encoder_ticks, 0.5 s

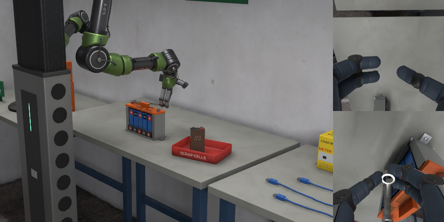R joints 9 -21 110 40 -62 133, 380 -176 137, -1 22 -98, -86 -50 -10, 7, tips 0 -15 145, 12 7 144, -12 11 144. L joints 31 -19 130 23 -78 145, 361 341 251, 0 0 -100, 99 -10 0, 22, tips 0 20 130, 12 -19 131, -12 -19 131. Torso joints 834. Base. Camera -1059 -1731 708, 65 70 -27, 73 -68 0
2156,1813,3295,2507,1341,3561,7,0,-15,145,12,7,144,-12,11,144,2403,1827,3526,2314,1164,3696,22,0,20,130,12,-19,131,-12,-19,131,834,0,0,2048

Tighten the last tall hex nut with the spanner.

2151,1907,3226,2537,1246,3487,0,0,11,132,12,-8,137,-12,-11,132,2402,1828,3525,2313,1164,3697,22,0,20,130,12,-19,131,-12,-19,131,834,0,0,2048
